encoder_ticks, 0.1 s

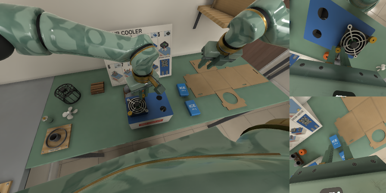R joints 116 85 -100 134 -136 105 38, 405 -380 215, 31 -12 -94, -39 -92 -1, 30. L joints 113 -3 -107 98 -101 84 -98, 373 -77 147, -1 0 -100, -17 99 0, 16. Torso joints 298. Base. Camera 147 -19 518, 50 -15 -85, -28 -96 0
3367,3020,907,3569,501,3248,2480,30,3335,2014,826,3163,895,2999,937,16,298,0,0,2048

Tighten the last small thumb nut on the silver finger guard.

3367,3020,907,3568,502,3248,2479,30,3345,2007,808,3162,915,2973,598,0,298,0,0,2048
